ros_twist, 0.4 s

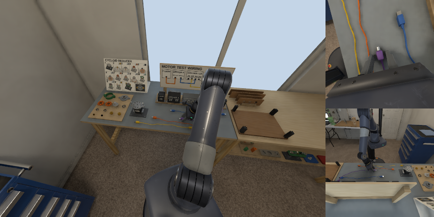R 500 -218 21, 23 38 -90, 89 -45 5, 36. Base. Camera 16 126 762, 63 -23 -74, -33 -94 0

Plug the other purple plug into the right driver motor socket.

twist: {linear: {x: 0.001, y: 0.001, z: -0.005}, angular: {x: 0.00, y: 0.00, z: 0.00}}
gripper: {position: 0.000}
cmd_vel: {linear: {x: 0.000, y: 0.000}, angular: {z: 0.000}}
